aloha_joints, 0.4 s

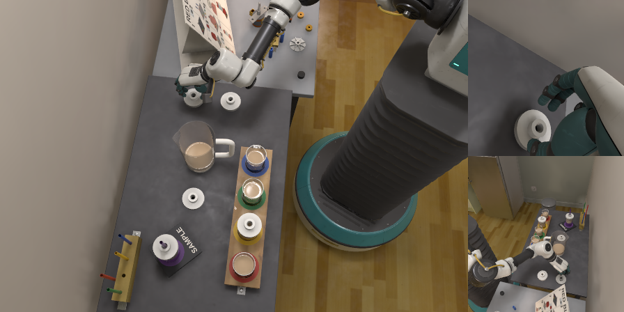R joints -21 58 91 18 -64 91, 311 -632 82, 0 0 -100, 29 -96 0, 44, tips 14 17 124, 24 76 126, 6 77 125, -10 40 66, -21 39 59. Torso joints 444. Base. Camera 791 -155 1275, -30 -20 -93, -56 83 0
[-0.370, 1.021, 1.585, 0.314, -1.120, 1.581, 0.46, 0.014, 0.017, 0.124, 0.024, 0.076, 0.126, 0.006, 0.077, 0.125, -0.010, 0.040, 0.066, -0.021, 0.039, 0.059, 0.444, 0.000, 0.000, 0.000]

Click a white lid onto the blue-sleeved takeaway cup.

[-0.406, 1.018, 1.514, 0.315, -1.050, 1.616, 0.46, 0.015, 0.017, 0.124, 0.024, 0.076, 0.126, 0.006, 0.077, 0.125, -0.010, 0.040, 0.066, -0.021, 0.040, 0.059, 0.444, 0.000, 0.000, 0.000]
